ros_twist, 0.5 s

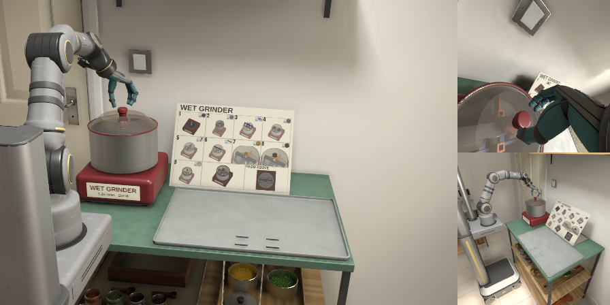R 587 -5 1106, -1 -1 -100, 71 -70 0, 42, tips 13 12 104, 20 66 105, 5 66 105. Base. Camera -795 -447 1506, 93 6 -37, 8 -100 4

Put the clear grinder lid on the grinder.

twist: {linear: {x: -0.122, y: 0.001, z: 0.091}, angular: {x: 0.00, y: 0.00, z: 0.00}}
gripper: {position: 0.042}
thumb: {thumb_x: 0.000, thumb_y: 0.000, thumb_z: 0.000}
index: {index_x: 0.000, index_y: 0.000, index_z: 0.000}
middle: {middle_x: 0.000, middle_y: 0.000, middle_z: 0.000}
cmd_vel: {linear: {x: 0.000, y: 0.000}, angular: {z: 0.000}}
